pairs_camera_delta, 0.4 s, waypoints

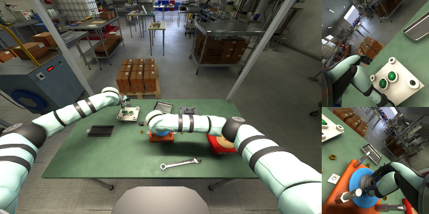R 5 109 615, 0 68 73, 34 -69 64, 30, tips 16 18 105, 19 61 106, 3 60 106. L -222 3 694, 0 69 73, 0 73 -69, 81, tips 13 23 96, 18 -102 96, 3 -103 97. Base. Head 0 42. Camera 598, 0 -69 -73

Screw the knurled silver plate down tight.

R: position x=+1 y=-1 z=+0 rotation rx=-0.5 ry=-31.4 rz=-33.5 grip=+8 thumb thumb_x=+0 thumb_y=-4 thumb_z=+0 index index_x=+0 index_y=+4 index_z=+0 middle middle_x=+0 middle_y=+4 middle_z=+0 | L: position x=+1 y=+0 z=-1 rotation rx=+0.0 ry=-0.1 rz=+0.1 thumb thumb_x=+0 thumb_y=+0 thumb_z=-1 index index_x=+0 index_y=+0 index_z=+0 middle middle_x=+0 middle_y=+0 middle_z=+0 | base forward=+0 left=+0 turn_left=+0.0
